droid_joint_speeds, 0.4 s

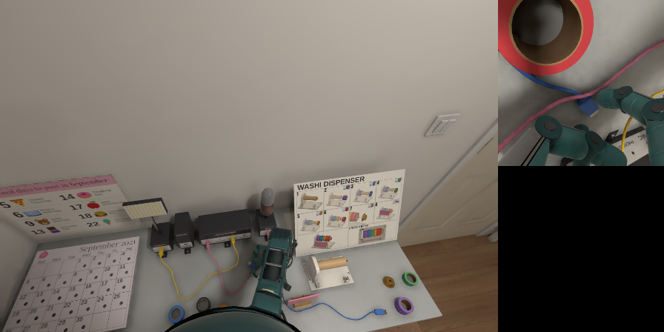R joints 27 13 67 -8 -79 -95, 424 -107 16, 18 50 -85, 29 80 53, 39, tips 0 29 107, 24 14 152, -24 14 152. Torso joints 818. Base. Camera 108 -15 913, 67 -12 -74, -18 -98 0

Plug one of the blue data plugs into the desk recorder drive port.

[-0.03, -0.12, 0.33, -0.01, -0.28, 0.42, 0.79, 0.000, -0.111, 0.055, -0.003, -0.002, -0.020, 0.002, -0.001, -0.019, 0.000, 0.000, 0.000, 0.000]
